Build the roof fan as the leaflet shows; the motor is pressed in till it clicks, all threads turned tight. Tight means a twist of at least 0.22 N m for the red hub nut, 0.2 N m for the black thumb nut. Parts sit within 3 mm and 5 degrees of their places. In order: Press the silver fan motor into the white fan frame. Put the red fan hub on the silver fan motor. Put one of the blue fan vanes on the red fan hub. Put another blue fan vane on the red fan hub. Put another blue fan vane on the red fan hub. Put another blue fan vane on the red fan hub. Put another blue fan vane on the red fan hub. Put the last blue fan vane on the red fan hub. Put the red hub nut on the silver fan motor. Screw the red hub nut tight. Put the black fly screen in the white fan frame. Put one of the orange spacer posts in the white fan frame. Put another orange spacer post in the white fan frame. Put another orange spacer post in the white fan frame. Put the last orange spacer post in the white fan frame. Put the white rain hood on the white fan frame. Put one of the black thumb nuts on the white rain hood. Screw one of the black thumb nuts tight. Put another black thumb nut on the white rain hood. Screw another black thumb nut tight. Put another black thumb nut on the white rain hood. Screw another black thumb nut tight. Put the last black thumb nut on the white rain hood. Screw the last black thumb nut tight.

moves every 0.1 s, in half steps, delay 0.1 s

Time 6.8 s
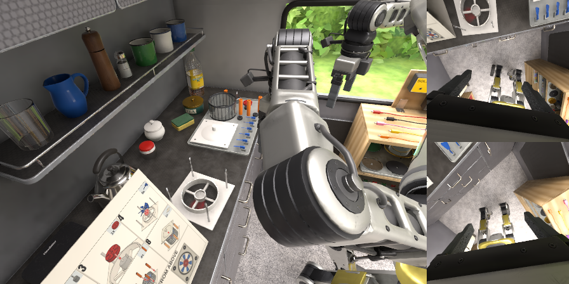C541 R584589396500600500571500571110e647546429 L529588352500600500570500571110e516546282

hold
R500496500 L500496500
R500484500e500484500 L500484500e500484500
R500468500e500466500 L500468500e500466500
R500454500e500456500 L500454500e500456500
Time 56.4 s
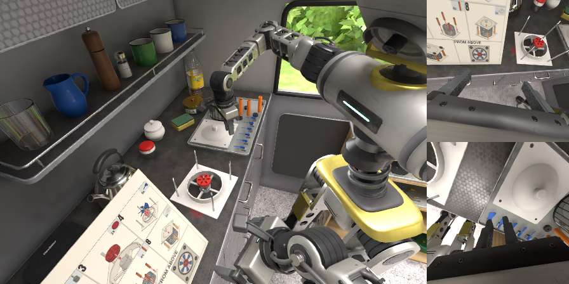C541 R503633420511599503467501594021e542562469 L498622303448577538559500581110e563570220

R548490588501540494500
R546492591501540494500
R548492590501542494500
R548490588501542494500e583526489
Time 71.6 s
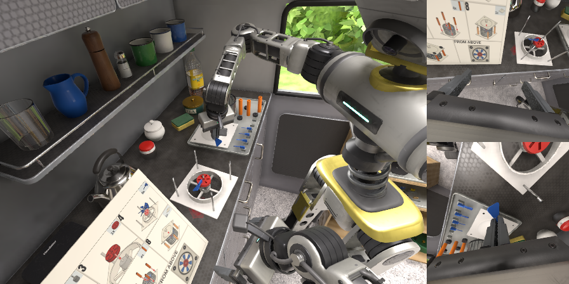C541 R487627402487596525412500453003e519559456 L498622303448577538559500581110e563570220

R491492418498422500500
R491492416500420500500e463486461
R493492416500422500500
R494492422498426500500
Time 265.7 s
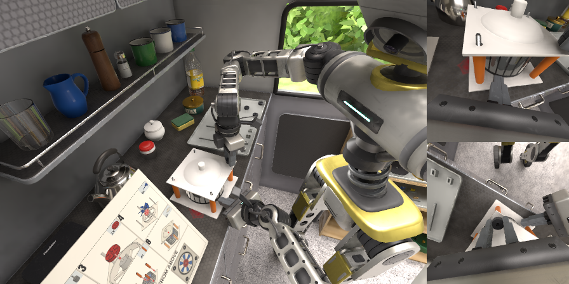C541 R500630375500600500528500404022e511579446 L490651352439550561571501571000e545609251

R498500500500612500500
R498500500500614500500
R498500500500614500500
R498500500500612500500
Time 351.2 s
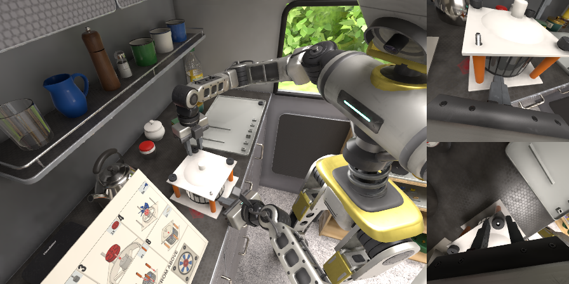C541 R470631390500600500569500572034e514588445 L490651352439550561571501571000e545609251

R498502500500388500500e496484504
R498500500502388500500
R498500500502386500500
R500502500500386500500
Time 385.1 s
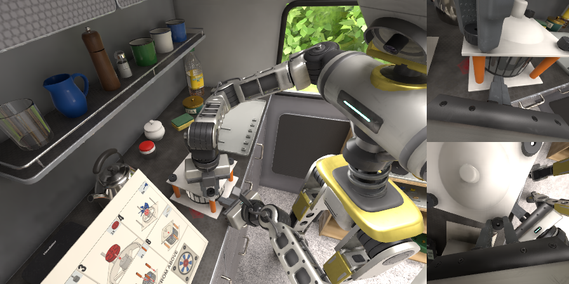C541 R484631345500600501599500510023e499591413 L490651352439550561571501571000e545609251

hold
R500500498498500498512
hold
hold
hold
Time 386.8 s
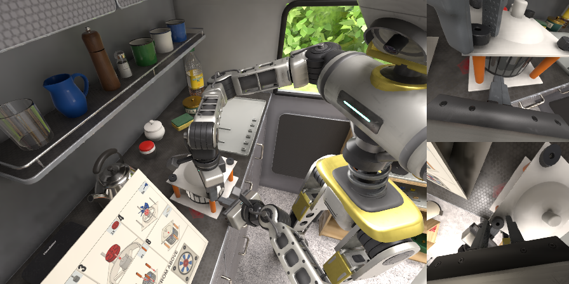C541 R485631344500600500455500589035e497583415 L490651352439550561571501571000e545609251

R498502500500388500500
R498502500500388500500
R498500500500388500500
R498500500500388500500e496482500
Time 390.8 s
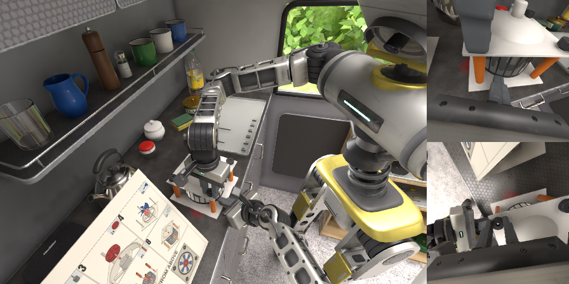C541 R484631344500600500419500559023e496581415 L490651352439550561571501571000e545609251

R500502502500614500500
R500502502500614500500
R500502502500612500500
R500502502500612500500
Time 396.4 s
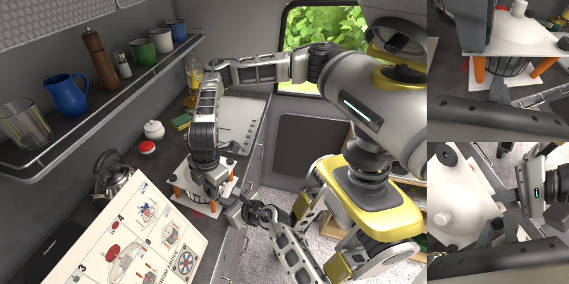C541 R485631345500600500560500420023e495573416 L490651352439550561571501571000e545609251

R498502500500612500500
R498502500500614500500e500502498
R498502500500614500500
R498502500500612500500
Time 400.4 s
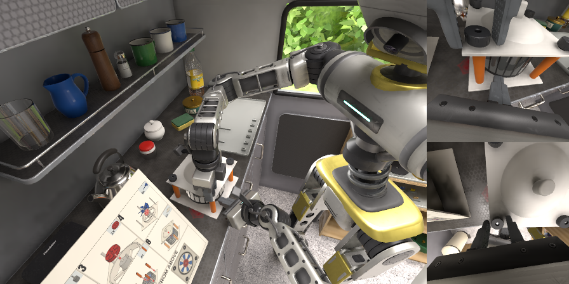C541 R485631344500600500516500599035e497586415 L490651352439550561571501571000e545609251

R498500500500386500500e494480502
R498502500500386500500
R498502500500386500500
R498500500500386500500
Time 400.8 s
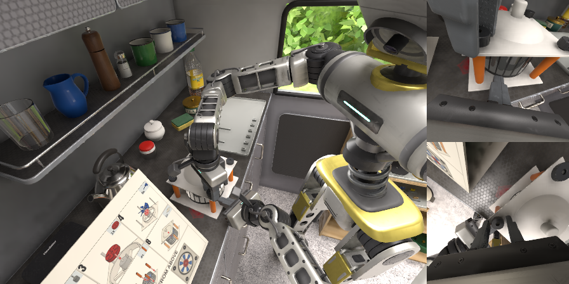C541 R484631344500600500436500577035e496582415 L490651352439550561571501571000e545609251

R498500500500386500500
R498500500500386500500e496482500
R498502500500386500500
R498502500500386500500
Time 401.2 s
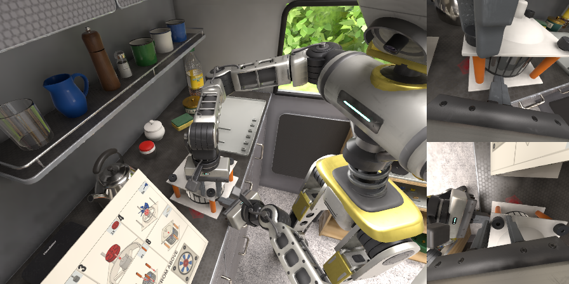C541 R484631344500600500400500502035e496579416 L490651352439550561571501571000e545609251

R500502500502386500500
R498500500500386500500
R498500500500386500500
R498502500500386500500e496482498
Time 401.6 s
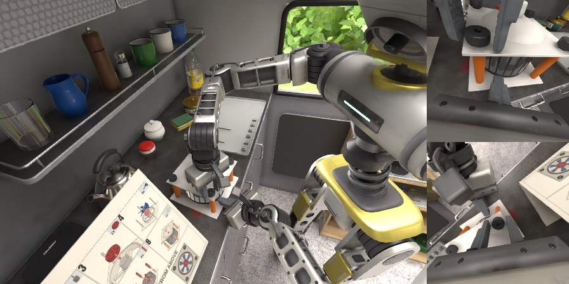C541 R484631344500600500433500425035e495577416 L490651352439550561571501571000e545609251

R500502500500386500500
R498500500500394500465
R498500500500434500500
R498502500500476500500
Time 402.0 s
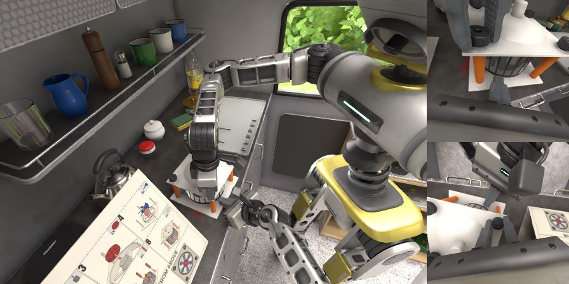C541 R485631344500600500506500400023e495574416 L490651352439550561571501571000e545609251

hold
R498502500500508500500
R498502500500546500500
R498502500500584500500
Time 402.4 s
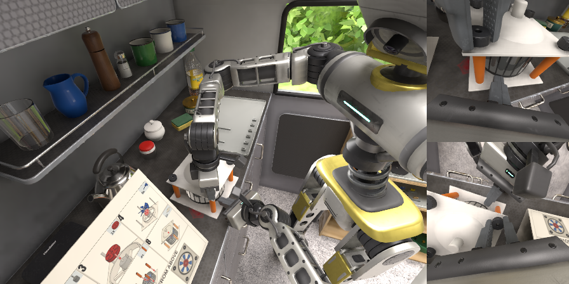C541 R485631344500600500504500400023e495574416 L490651352439550561571501571000e545609251

R498502500500602500500
R498502500500606500500
R498502500500608500500e502506502
R498502500500608500500
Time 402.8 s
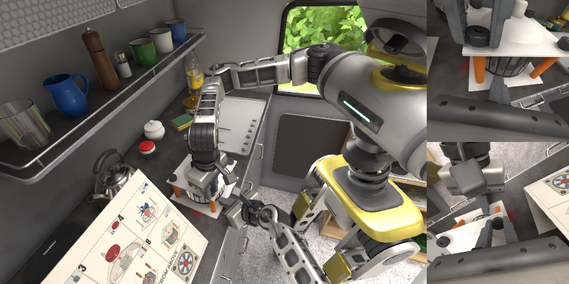C541 R484631344500600500434500425023e495577416 L490651352439550561571501571000e545609251

R498502500500608500500
R498502502500608500500
R498502502500608500500e502508502
R500502502500606500500
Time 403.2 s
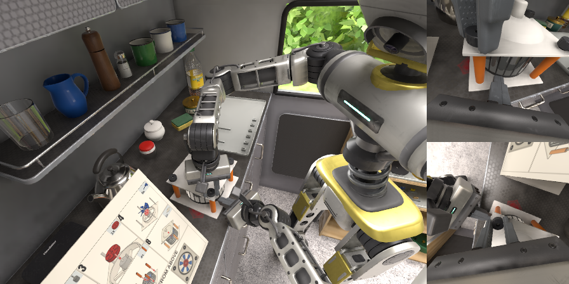C541 R484631344500600500400500496023e496579415 L490651352439550561571501571000e545609251

R500502502500606500500
R500502502500608500500
R500502502500608500500
R500502502500606498500e502510498
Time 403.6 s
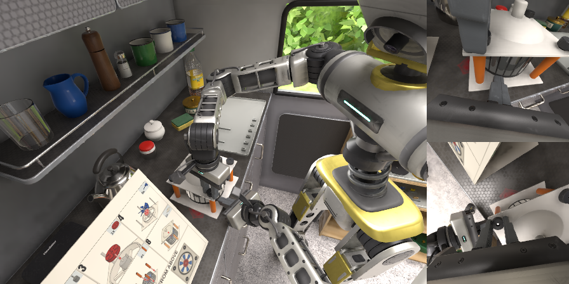C541 R484631344499600500428500569023e496581415 L490651352439550561571501571000e545609251

R500502500500606498500
R500502500500608500500
R500502500500608500500
R500502500500600498500
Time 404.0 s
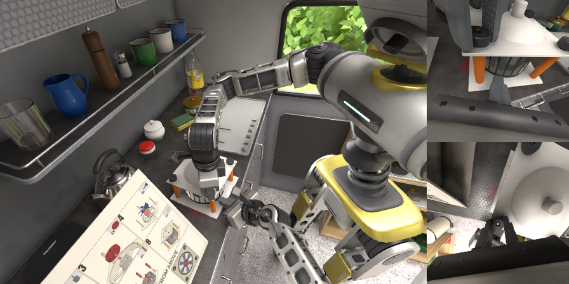C541 R484631344500600500500500600023e497584415 L490651352439550561571501571000e545609251

R500502500500562498500
R500502500500524500500
hold
hold
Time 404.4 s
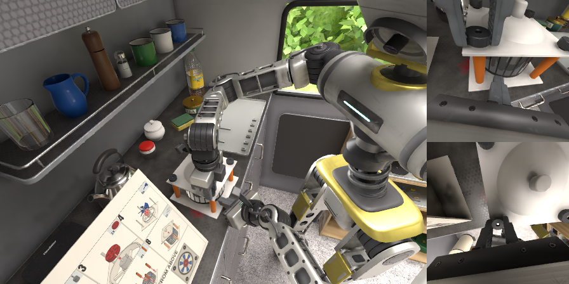C541 R484631344500600500536500593023e498587414 L490651352439550561571501571000e545609251

R500502500500502500513
hold
hold
hold
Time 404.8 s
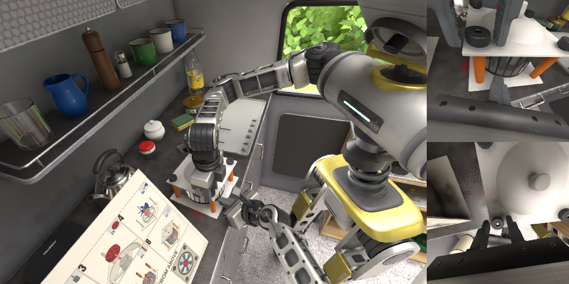C541 R485631345500600500537500593036e498587414 L490651352439550561571501571000e545609251

R498496500 L501520494
R498480500e496486504 L503506494
R498460502e492474503 L505490494
R503438512e491458513 L515478485
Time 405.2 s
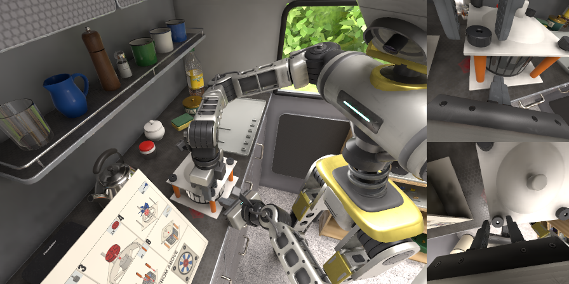C541 R484628345500600500537500593036e497585415 L491651351439552560570500571000e544608251

R510426525500500500514e493438531 L530472471
R523446554e507450560 L548474452496496496500
R531474582e525476582 L559474443493492493530
R536492595500500498500e540494595 L564472445487486485500
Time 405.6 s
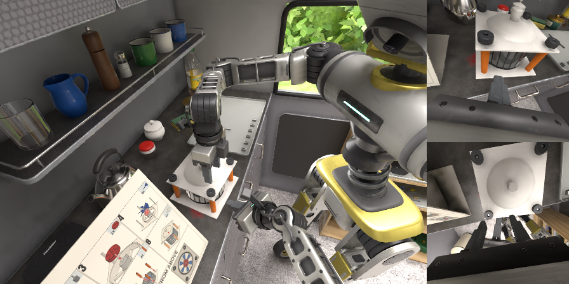C541 R488616353499600500537500593050e496575421 L499645344439555557569500572000e547604244

R536496597e550494594 L564472450482482479500e500474478
R538498597 L553478463482484479500
R536498597 L536486475487488485500
R536498597 L517494487493492493500
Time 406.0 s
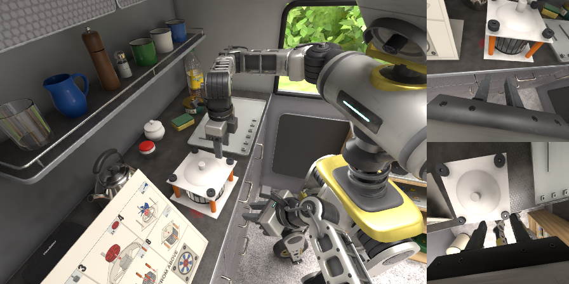C541 R495614375500600500537500593050e507573442 L511640334442569544561500580030e549599238

R536498595 L506498496
R538498595
R538498595
R536498595
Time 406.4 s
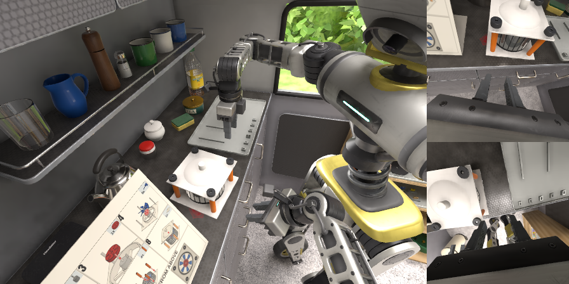C541 R503614396500600500537500593050e526569461 L513639333442571541559500581030e549599238

R534498592
R529498578
R523498562
R515498541
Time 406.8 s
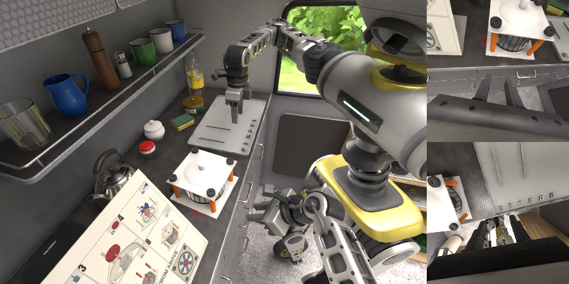C541 R510613414500600500537500593050e551560472 L513639333442570541559500581030e549599239

R508498523
R503500510
hold
hold
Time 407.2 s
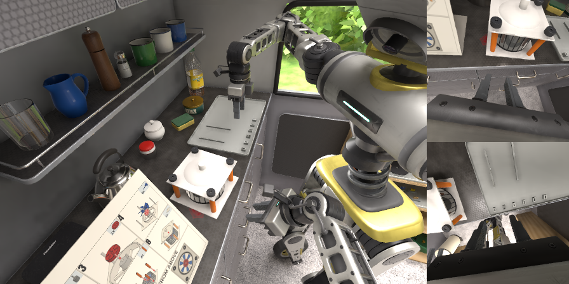C541 R511613419500600500537500593050e559557473 L513639333442571541559500581030e549599239

hold
hold
R502500500
hold
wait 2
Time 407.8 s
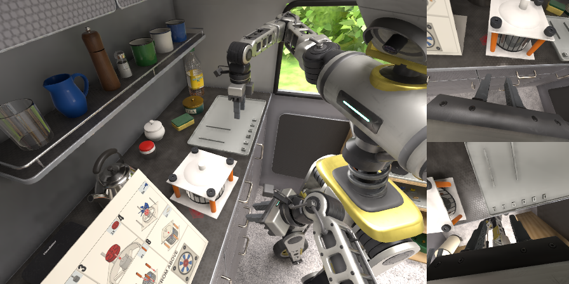C541 R512613419500600500537500593050e559557473 L513639333442570541559500581030e549599239

hold
hold
hold
hold
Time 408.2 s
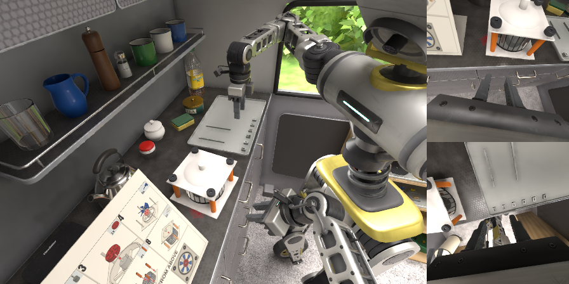C541 R512613419500600500537500593050e559557473 L513639333442570541559500581030e549599239

hold
hold
hold
hold
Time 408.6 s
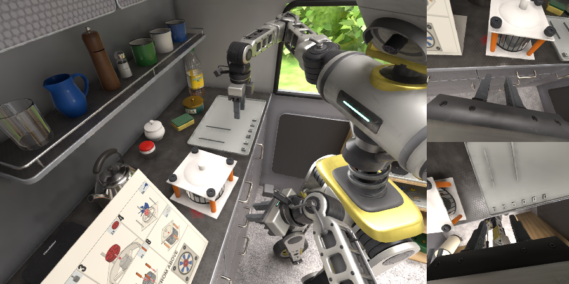C541 R512613419500600500537500593050e559557473 L513639333442570541559500581030e549599239

done
